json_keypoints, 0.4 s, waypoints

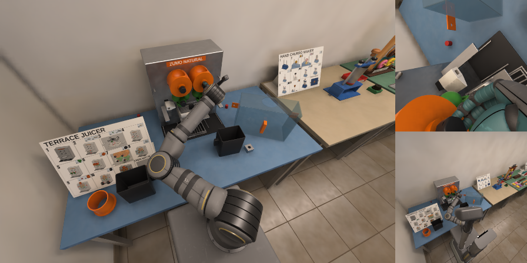R 619 -141 334, 100 -1 0, 0 -32 -95, 25, tips 12 18 104, 18 56 105, 3 55 104. Base. Camera 12 132 786, 60 -23 -77, -36 -93 0
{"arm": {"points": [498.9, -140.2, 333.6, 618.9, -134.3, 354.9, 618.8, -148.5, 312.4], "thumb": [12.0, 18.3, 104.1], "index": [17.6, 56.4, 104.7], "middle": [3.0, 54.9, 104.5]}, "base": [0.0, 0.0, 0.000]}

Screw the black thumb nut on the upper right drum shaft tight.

{"arm": {"points": [498.7, -139.2, 334.3, 618.7, -149.7, 345.0, 618.7, -130.8, 322.9], "thumb": [14.6, 35.9, 100.1], "index": [17.0, 46.3, 102.6], "middle": [4.0, 50.1, 103.5]}}
